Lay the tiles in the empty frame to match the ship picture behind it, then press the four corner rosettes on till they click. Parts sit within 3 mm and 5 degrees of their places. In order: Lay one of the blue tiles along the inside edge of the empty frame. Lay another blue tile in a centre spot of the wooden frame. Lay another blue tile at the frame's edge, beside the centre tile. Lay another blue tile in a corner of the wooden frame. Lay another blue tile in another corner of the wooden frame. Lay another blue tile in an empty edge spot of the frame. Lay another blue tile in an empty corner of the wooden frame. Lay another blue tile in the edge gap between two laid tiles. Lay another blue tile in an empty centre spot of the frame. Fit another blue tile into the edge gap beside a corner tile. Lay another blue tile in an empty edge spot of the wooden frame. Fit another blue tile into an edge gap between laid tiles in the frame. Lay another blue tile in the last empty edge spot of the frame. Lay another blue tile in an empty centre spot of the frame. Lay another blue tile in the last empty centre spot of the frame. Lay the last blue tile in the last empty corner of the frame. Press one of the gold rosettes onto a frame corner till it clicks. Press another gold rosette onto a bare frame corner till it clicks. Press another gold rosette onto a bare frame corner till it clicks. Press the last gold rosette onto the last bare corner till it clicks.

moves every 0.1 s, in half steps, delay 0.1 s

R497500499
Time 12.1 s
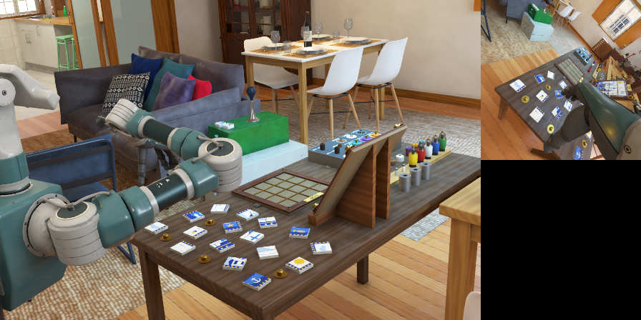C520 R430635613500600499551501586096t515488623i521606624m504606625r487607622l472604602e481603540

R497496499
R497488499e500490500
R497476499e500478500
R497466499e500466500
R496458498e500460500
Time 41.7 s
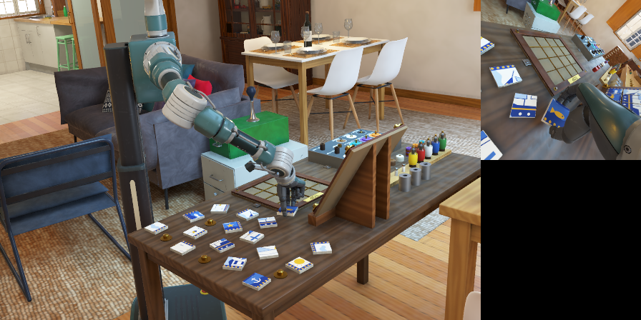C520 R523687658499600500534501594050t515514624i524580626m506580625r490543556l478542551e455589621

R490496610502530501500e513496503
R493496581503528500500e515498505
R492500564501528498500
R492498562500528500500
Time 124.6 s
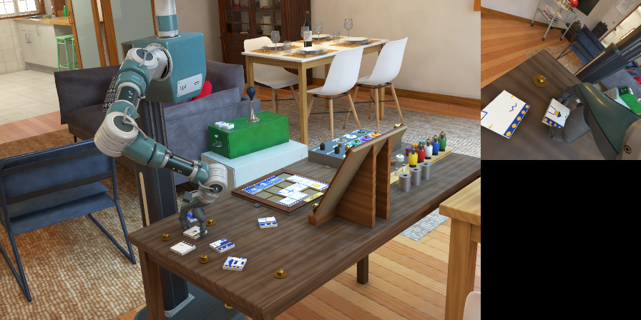C520 R448698649499600501426499567051t515514624i524580625m506580625r490540564l479540558e407604617

Rr500500497l501500498
Rr500500497l500500498
Rr500500497l500500498
R499490503
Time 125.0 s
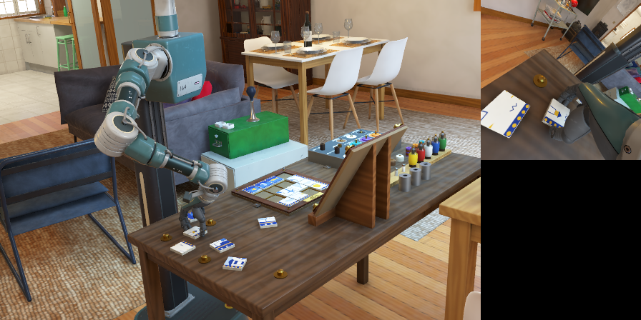C520 R448698649499600501426499567050t515514624i523579625m506579625r490540561l479540555e407604617

R499470503i500493500r500501497l500501498
R514448514500512500500
R538436532498528501500
R563446551498544501500r499501498l500501498e518490495
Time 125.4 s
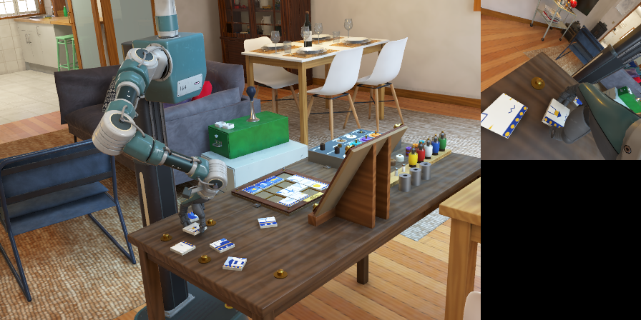C520 R449693650499600501428499569050t515514624i524579625m506580625r490541558l479540553e406602616

R582472565500556500500
R592492573500564500500
R595500576500568500500r500502499
R595500576501568497500
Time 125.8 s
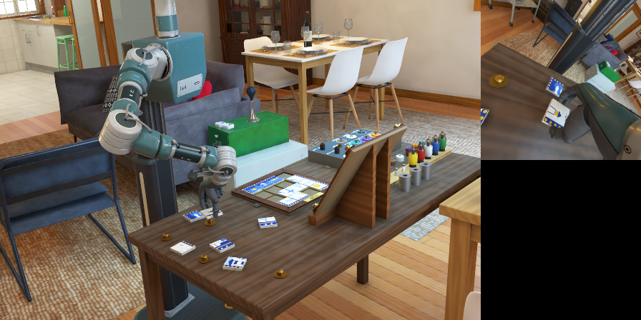C520 R464686661499600500456499590050t515514624i524579625m506580625r490541556l478541551e411603616

R594500574501568497500e534524511
R594498574501568497500e539522512
R595498576499568498500
R595500576499568498500
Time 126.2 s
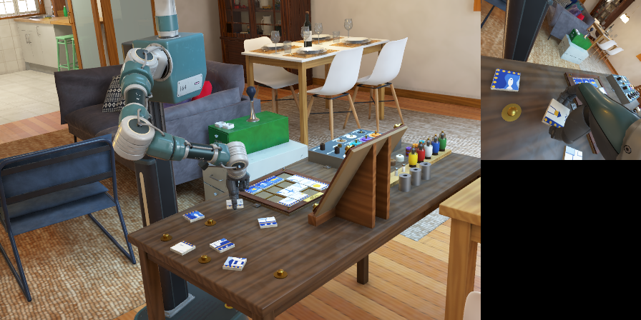C520 R485686677499600500507500600050t515514624i524579625m506580625r490543556l478542551e422610619

R595502576499568498500
R591500574501566497500
R587500572501562497500
R576506562501556497500
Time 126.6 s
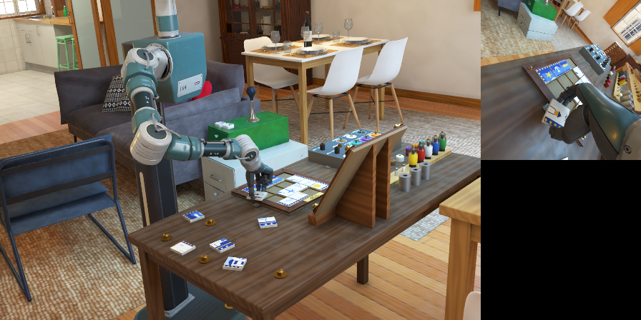C520 R502687690498600500546501589050t515514624i524579625m506580625r490543556l478542551e430615623

R562518550499546498500
R541528533499530498500
R521532517499514498500
R504528507
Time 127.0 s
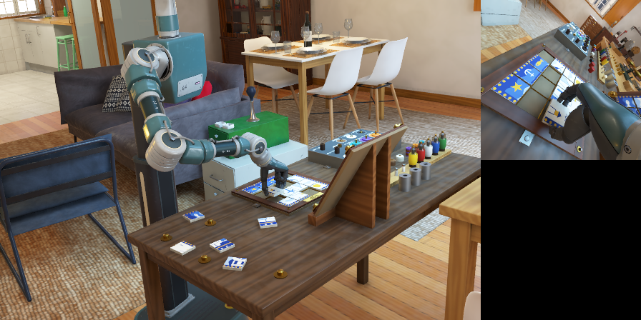C520 R515689700498600500571501570050t515514624i524579625m506580625r490543556l478542551e437624632

R499514503499502498500
hold
R498498501499500498500
R498500501
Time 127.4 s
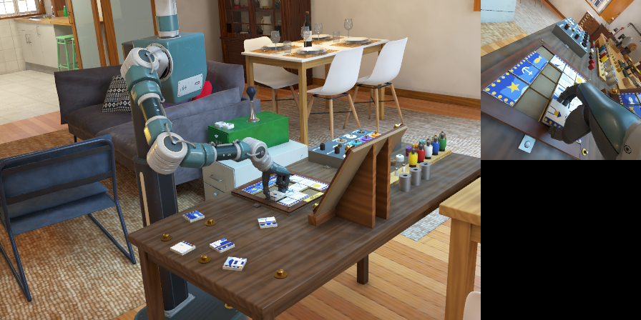C520 R515693701499600500573501568050t515514624i524579625m506580625r490543556l478542551e437626633

Rt501511499i499494499m500494499
R499502503t500504500i500498500m500498500
Rt500499500i500501500m500501500
R499502503t500499500i500502500
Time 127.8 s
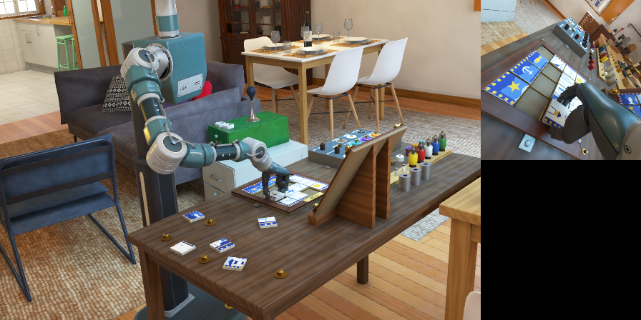C520 R515693701499600500573500568051t515514624i524579625m506580625r490543556l478542551e437626633

Rt500498500i500502500m500502500
R499498503t500498500i500503500m500503500
R498492501t500495500i500505500m500506500r500499501l500499501
R497476492t500493500i500508500m500507500r500499502l501498503
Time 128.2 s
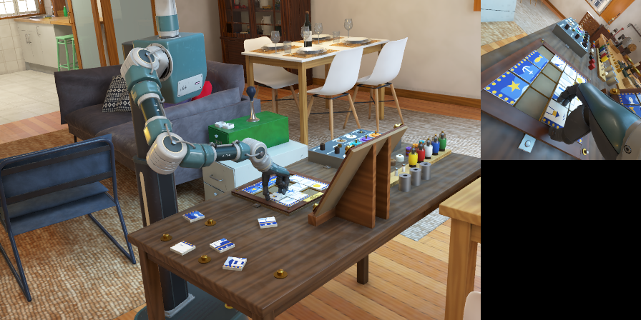C520 R515693701499600500573501569056t515511624i524582625m506582625r490543556l478542551e437626633

R493462478500496500500i500506500r500498506l501498505
R481464443500490500500m500503500r500499504
R469478408500486500500e459438446
R461492381500484500500r500498503l500500502e447436446
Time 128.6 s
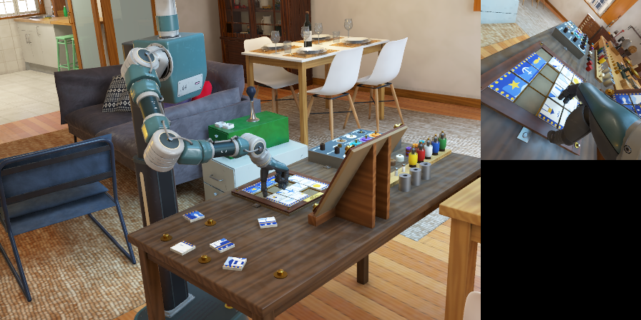C520 R514688696500600500571500571069t515505624i524589626m506589625r490541561l479539555e434621629

R459498378500482500500r500498503e442446457
R458500377500480500500r500499503l500500502
R459498378498480501500r500500502l500500502
R461498377498480501500
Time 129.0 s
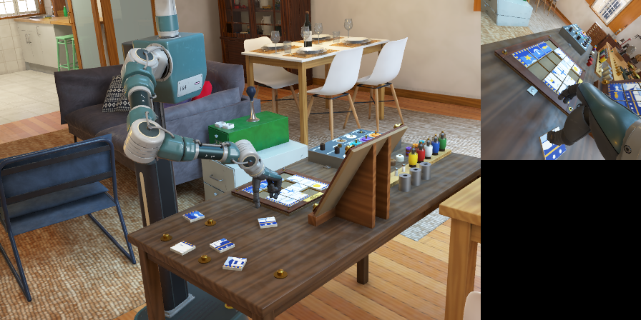C520 R506687671500600500562500579070t515504624i524589626m506589625r490539564l478539557e423610620

R459500378501480502500r500501502
R458500377500480500500l501500501
R459500378500480500500
R459500378498480501500
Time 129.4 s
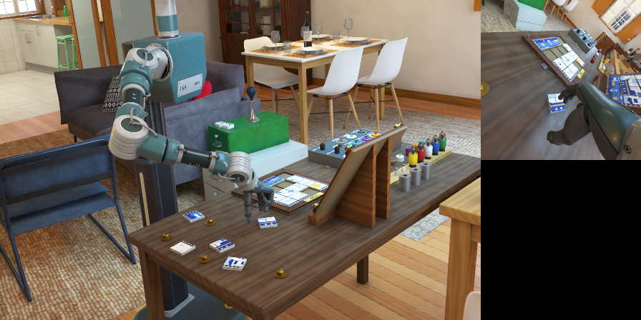C520 R498687646500600501551500586070t515504624i524589626m506589625r490540566l478539559e414607617

R459500378498480501500e499488496
R459498378498480501500e514490495
R460500380500480500500e523494499
R462502390500482500500
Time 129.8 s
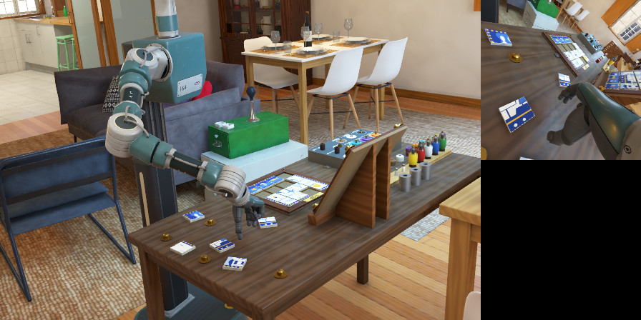C520 R488687618500600501537500593070t515504624i524589626m506589625r490540566l479539560e414605617

R466508403498484501500
R475516430498488501500
R484522458
R492518484
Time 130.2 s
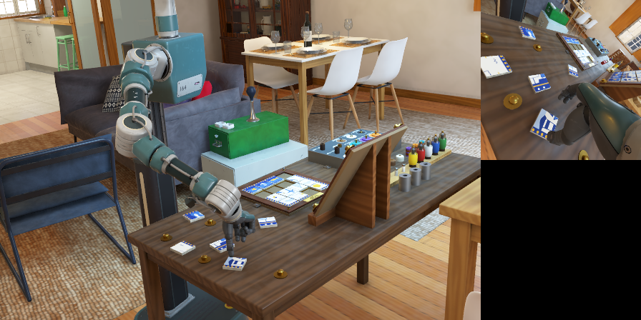C520 R483688601500600501528499596070t515504624i524589626m506589625r490540566l479539560e420606617

hold
R498500501
hold
hold
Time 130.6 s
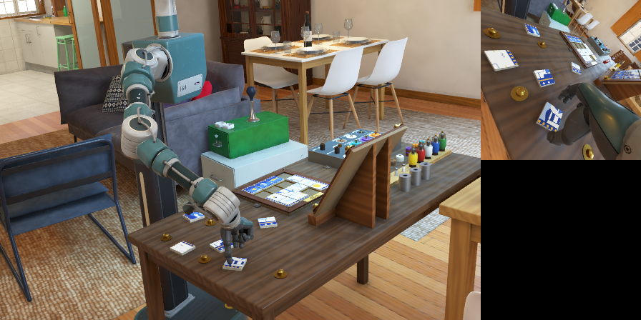C520 R482691598500600501528499596070t515504624i524589626m506589625r490540566l479539560e422607618

R498522504t500506500i500495500m500494500
R496542505498504501500t500511500i500489500m500489500
R496544505t500504500i500499500m500498500
R499526503t500509500i499497500m500497500r500500498l500500498
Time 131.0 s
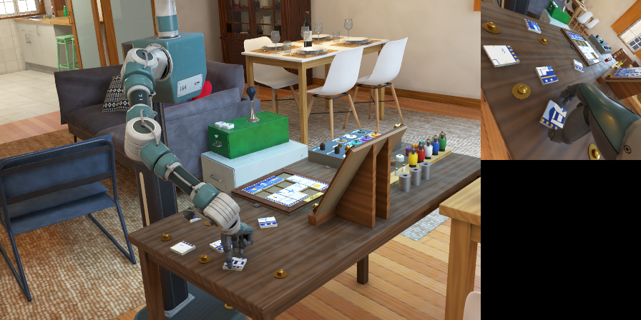C520 R482696598499600500529500596056t515511624i524582626m506582625r490540566l479539560e424609619

R499512503t500502500i500497500m500496500r499500500l500499500
Rt500504500i500496500m500495500r500500501l500500501
Rt500497500i500495500m499500500r500500501l500500501
Rt500505500i500499500m500499500
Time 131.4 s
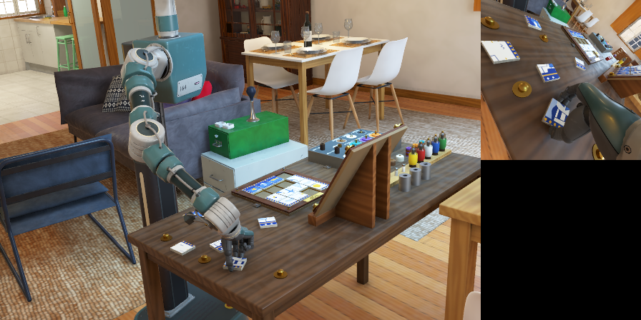C520 R482698598500600501529500596053t515514624i524581626m507582625r490540566l479539560e426611621

Rt501511499i500497499m500496499r500500497l500500498
Rt501516498i499495499m500493499l501500497
Ri499494499r500500497
R498502504500500500500t501515498i499493500m500492499r500500497l501501497
Ri500492500r500500497
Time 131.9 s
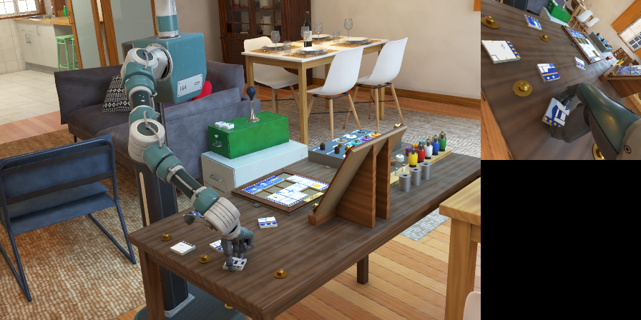C520 R482698598499600500529500596051t515516624i523581625m507582625r490540564l479539557e426611621

Rr500500497l500500498
R499490506r500500497l500500498
R497468507
R504448524499502498500i499493499r500501497l500501498e458468480
